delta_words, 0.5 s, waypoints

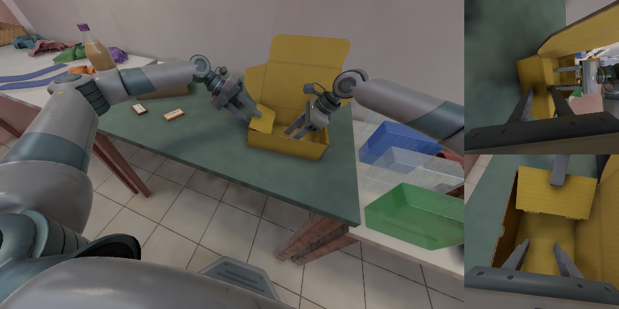R 219 445 470, -41 91 12, 29 0 96, 64. L 84 388 520, 76 62 -22, 59 -79 -17, 46. Base. Head 17 49. Camera 463, 0 76 65, 100 0 0

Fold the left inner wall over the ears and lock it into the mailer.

R left 3 down 18 near 1 tipaway 0 open 1 L left 2 down 7 away 1 tipnear 2 tipright 5 close 1 B500500500
